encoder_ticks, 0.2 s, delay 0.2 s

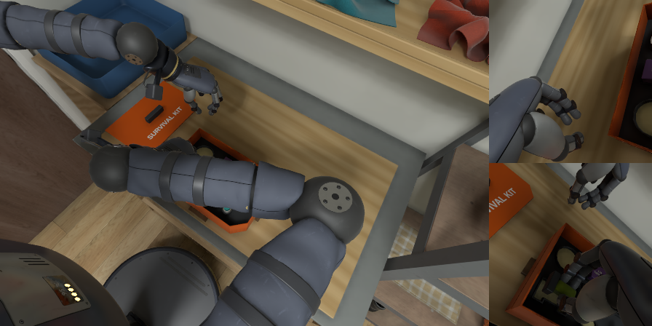R joints 87 9 -96 123 49 -102 112, 393 46 109, 0 0 -100, 100 0 0, 13, tips 15 32 124, 24 60 125, 6 60 125, -10 42 57, -21 41 52. L joints 90 44 -94 105 76 -51 22, 555 96 132, 1 0 -100, -72 70 0, 16, tips 14 -31 124, 24 -62 125, 6 -62 126, -10 -40 66, -21 -39 59. Torso joints 648. Base. Camera 254 -207 642, 40 22 -89, 56 -83 4
3033,2154,953,3453,2610,892,3327,13,15,32,124,24,60,125,6,60,125,-10,42,57,-21,41,52,3076,2547,976,3240,2914,1470,2293,16,14,-31,124,24,-62,125,6,-62,126,-10,-40,66,-21,-39,59,648,0,0,2048

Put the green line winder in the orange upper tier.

3023,2153,937,3449,2594,900,3332,0,15,39,122,23,57,124,6,55,123,-10,42,57,-21,41,52,3076,2547,976,3240,2915,1470,2293,16,14,-31,124,24,-62,125,6,-62,126,-10,-40,66,-21,-40,59,647,0,0,2048
